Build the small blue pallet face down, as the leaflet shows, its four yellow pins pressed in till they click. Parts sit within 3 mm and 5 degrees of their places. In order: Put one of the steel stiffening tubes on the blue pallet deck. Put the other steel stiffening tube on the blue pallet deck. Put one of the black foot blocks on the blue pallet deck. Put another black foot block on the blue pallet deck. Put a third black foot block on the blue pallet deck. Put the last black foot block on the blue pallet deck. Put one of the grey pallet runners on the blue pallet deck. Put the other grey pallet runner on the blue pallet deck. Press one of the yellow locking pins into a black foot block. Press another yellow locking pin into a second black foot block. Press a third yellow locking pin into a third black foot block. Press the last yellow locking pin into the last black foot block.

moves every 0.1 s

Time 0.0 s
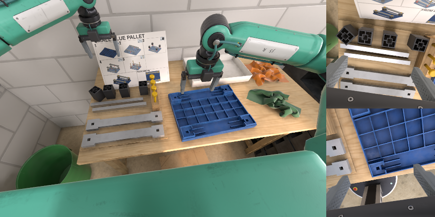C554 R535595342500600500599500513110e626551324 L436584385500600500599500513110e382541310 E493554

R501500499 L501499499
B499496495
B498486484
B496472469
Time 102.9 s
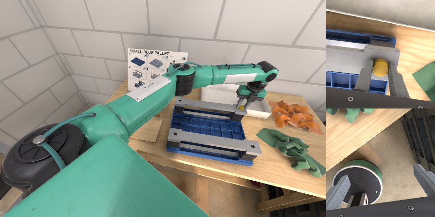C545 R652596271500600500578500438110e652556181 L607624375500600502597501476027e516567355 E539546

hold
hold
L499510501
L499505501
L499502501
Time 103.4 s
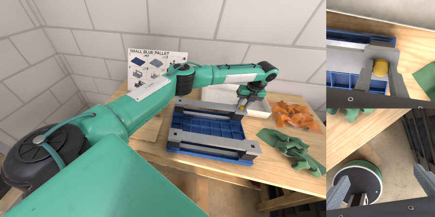C545 R652596271500600500578500438110e652556181 L607624375500600502597501476026e516566355 E539546

L499498501
hold
hold
L499498501500500501514
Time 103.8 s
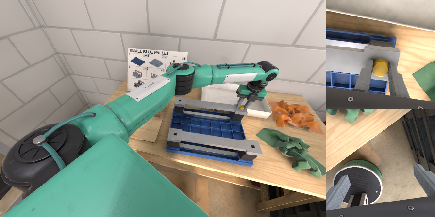C545 R652596271500600500578500438110e652555180 L606624374499600502597501476026e516566354 E539546

hold
hold
L499501500
L498494501
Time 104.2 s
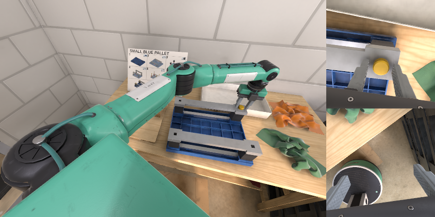C545 R652596271500600500578500438110e652555180 L606623374499600502597502476040e516566354 E539546

L495480502
L483474505500500500506
L466479508e464490524
L453489511499500500500e451494529
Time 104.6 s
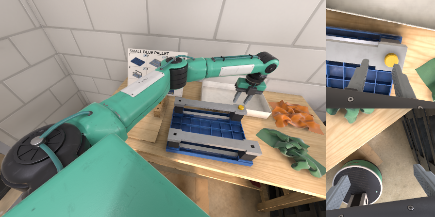C545 R652597271500600500578500438110e651556180 L599615376499600502597502476040e507563360 E539546

L447497513e445497528
L446503512
L446502512
L446503512499500500500
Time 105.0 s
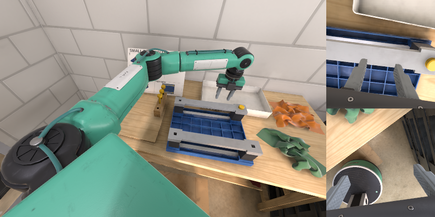C545 R652596271500600500578500438110e652555180 L576612380499600502597501476046e484561371 E539546

L446503512
L446503512
L446504512e447500505
L446504513e447499502
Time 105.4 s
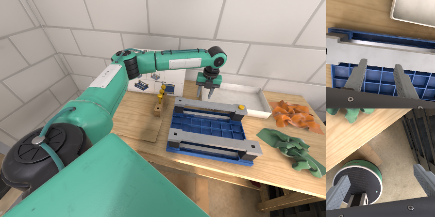C545 R652597271500600500578500438110e652556180 L552614385500600502597501476046e460564375 E539546

L447503513499500500500e450497500
L447504512
L448502512
L448502512
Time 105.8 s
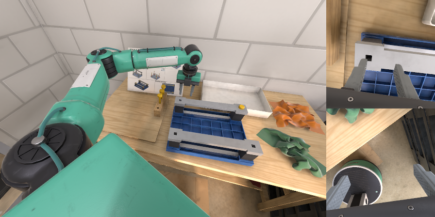C545 R652595271500600500578500438110e652555180 L529613390500600501597500476046e438562373 E539546

L447503512499500501500
L447503512e453496486
L448504512499500500500
L454504511
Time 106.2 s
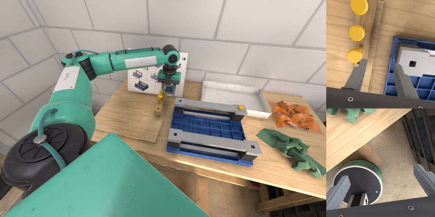C545 R652597271500600500578500438110e652556180 L506616395500600501597500476046e417562367 E539546

L466504508
L480502505
hold
L500501501
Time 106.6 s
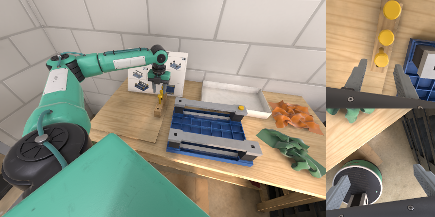C545 R652597271500600500578500438110e652556180 L496616397500600500597500476046e410562363 E539546

hold
hold
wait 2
L502501501
hold
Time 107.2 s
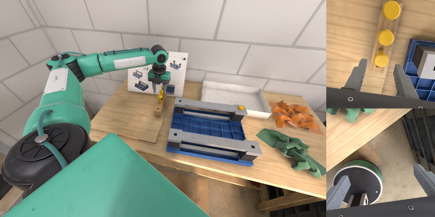C545 R652597271500600500578500438110e652556180 L496616397500600500597500476046e410562364 E539546

hold
hold
L500509501
L500518501
L501519500
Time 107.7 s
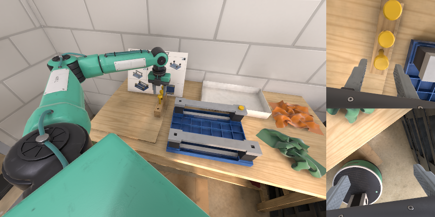C545 R652597271500600500578500438110e652556180 L496620398500600500597500476046e410563364 E539546

L501515500
L501509500
hold
hold
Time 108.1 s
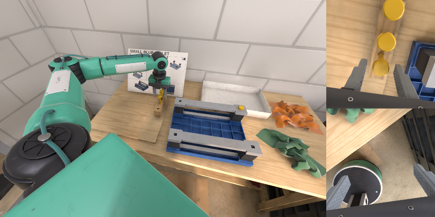C545 R652597271500600500578500438110e652556180 L496624397500600500597500476046e410565364 E539546

L500501501500500500460
L500501501500500500460
L501501501499500500462
hold
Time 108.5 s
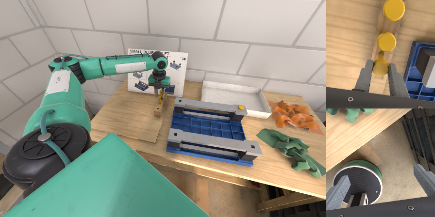C545 R652597271500600500578500438110e652556180 L496624398500600500597500476026e410565364 E539546

hold
hold
L500489500
L500476500
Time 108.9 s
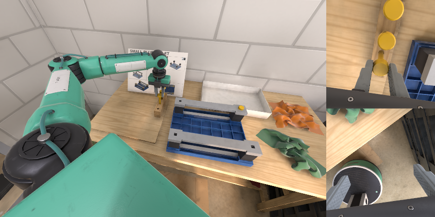C545 R652597271500600500578500438110e652556180 L496620397500600500597500476026e410564363 E539546

L501469501
L502468501e500487501
L503467500e503487502
L506467496
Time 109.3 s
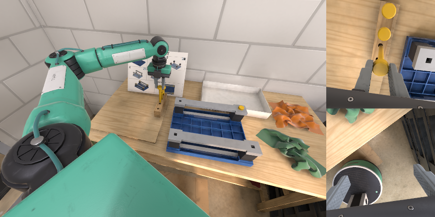C545 R652597271500600500578500438110e652556180 L497605397500600500597500476026e410559364 E539546

L515469489
L524471483
L532476477
L537482472
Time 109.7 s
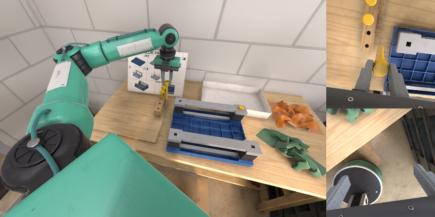C545 R652597271500600500578500438110e652556180 L508593388500600500597500476026e417556367 E539546

L540487469
L541490468500500500500e535494511
L541494468e537494510
L541498468e537493508
